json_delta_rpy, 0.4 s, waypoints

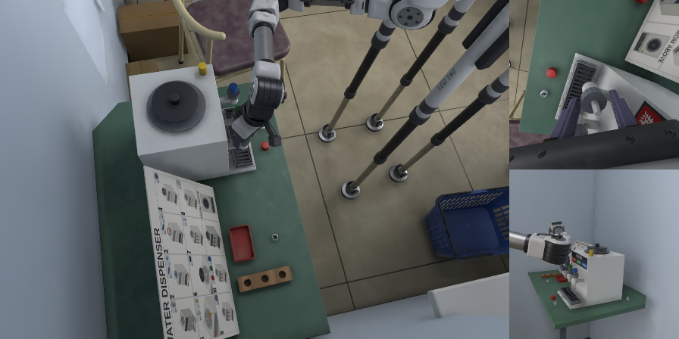R 717 136 170, 21 -2 -98, 85 49 17, 47. Base. Camera 868 558 1121, -15 -32 -94, -95 30 5

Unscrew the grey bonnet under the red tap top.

{"arm": {"position": {"x": 0.0, "y": 0.3, "z": -0.4}, "rotation": {"roll": -0.1, "pitch": 0.1, "yaw": 0.3}, "grip": 0.22}, "base": {"forward": -0.1, "left": 0.0, "turn_left": 0.0}}
